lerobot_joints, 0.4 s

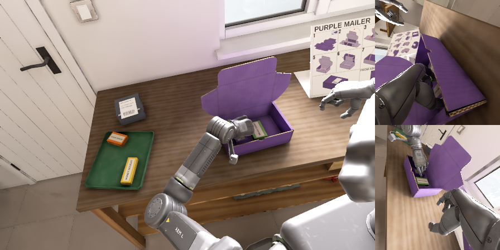R joints 51 95 -36 129 97 -48 -1, 404 -300 145, 11 7 -99, 79 60 13, 33, tips 15 14 124, 15 80 125, 6 44 74, -10 40 66, -21 39 60. L joints 62 25 -58 100 59 -61 -46, 536 -19 26, 53 -6 -85, 12 99 0, 33, tips 14 -13 125, 15 -77 126, 7 -45 63, -10 -43 56, -22 -42 51. Torso joints 196. Base. Camera 37 274 770, 65 -12 -75, -33 -93 -14
{"right_j1.pos": 50.8, "right_j2.pos": 94.8, "right_j3.pos": -36.5, "right_j4.pos": 129.2, "right_j5.pos": 97.1, "right_j6.pos": -47.8, "right_j7.pos": -1.5, "right_grip.pos": 35, "right_thumb_x.pos": 14.8, "right_thumb_y.pos": 13.7, "right_thumb_z.pos": 124.2, "right_index_x.pos": 14.9, "right_index_y.pos": 80.2, "right_index_z.pos": 125.2, "right_middle_x.pos": 5.8, "right_middle_y.pos": 43.9, "right_middle_z.pos": 74.1, "right_ring_x.pos": -9.7, "right_ring_y.pos": 40.3, "right_ring_z.pos": 66.1, "right_little_x.pos": -21.4, "right_little_y.pos": 38.6, "right_little_z.pos": 59.6, "left_j1.pos": 61.9, "left_j2.pos": 24.6, "left_j3.pos": -58.1, "left_j4.pos": 100.5, "left_j5.pos": 59.1, "left_j6.pos": -60.7, "left_j7.pos": -46.3, "left_grip.pos": 34, "left_thumb_x.pos": 14.4, "left_thumb_y.pos": -13.1, "left_thumb_z.pos": 124.5, "left_index_x.pos": 14.8, "left_index_y.pos": -77.0, "left_index_z.pos": 125.6, "left_middle_x.pos": 6.7, "left_middle_y.pos": -44.8, "left_middle_z.pos": 62.8, "left_ring_x.pos": -9.9, "left_ring_y.pos": -43.2, "left_ring_z.pos": 55.8, "left_little_x.pos": -22.0, "left_little_y.pos": -42.3, "left_little_z.pos": 50.6, "t1.pos": 195.7, "forward.pos": 0.0, "left.pos": 0.0, "turn_left.pos": 0.0}

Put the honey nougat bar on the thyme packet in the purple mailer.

{"right_j1.pos": 50.8, "right_j2.pos": 94.8, "right_j3.pos": -36.4, "right_j4.pos": 129.3, "right_j5.pos": 96.9, "right_j6.pos": -47.8, "right_j7.pos": -1.3, "right_grip.pos": 35, "right_thumb_x.pos": 14.9, "right_thumb_y.pos": 14.3, "right_thumb_z.pos": 124.9, "right_index_x.pos": 14.9, "right_index_y.pos": 80.0, "right_index_z.pos": 125.1, "right_middle_x.pos": 5.8, "right_middle_y.pos": 44.0, "right_middle_z.pos": 74.2, "right_ring_x.pos": -9.7, "right_ring_y.pos": 40.3, "right_ring_z.pos": 66.1, "right_little_x.pos": -21.3, "right_little_y.pos": 38.5, "right_little_z.pos": 59.7, "left_j1.pos": 69.4, "left_j2.pos": 29.3, "left_j3.pos": -52.0, "left_j4.pos": 103.8, "left_j5.pos": 70.5, "left_j6.pos": -68.9, "left_j7.pos": -48.3, "left_grip.pos": 47, "left_thumb_x.pos": 14.3, "left_thumb_y.pos": -6.2, "left_thumb_z.pos": 124.5, "left_index_x.pos": 14.7, "left_index_y.pos": -87.8, "left_index_z.pos": 125.6, "left_middle_x.pos": 6.7, "left_middle_y.pos": -43.2, "left_middle_z.pos": 70.5, "left_ring_x.pos": -9.9, "left_ring_y.pos": -41.5, "left_ring_z.pos": 61.4, "left_little_x.pos": -21.5, "left_little_y.pos": -40.1, "left_little_z.pos": 55.2, "t1.pos": 195.8, "forward.pos": 0.0, "left.pos": 0.0, "turn_left.pos": 0.0}
